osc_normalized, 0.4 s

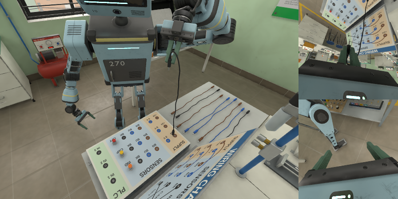R 75 -374 481, 27 63 -73, 90 -44 -5, 110. L 472 171 1287, 55 -32 -77, 51 86 0, 11. Base. Camera 902 30 1512, -72 12 -69, 14 99 3

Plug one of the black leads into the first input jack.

[0.000, 0.000, 0.000, 0.000, 0.000, 0.000, -1.00, -0.022, 0.007, 0.075, 0.000, 0.000, 0.000, 1.00, 0.000, 0.000, 0.000]
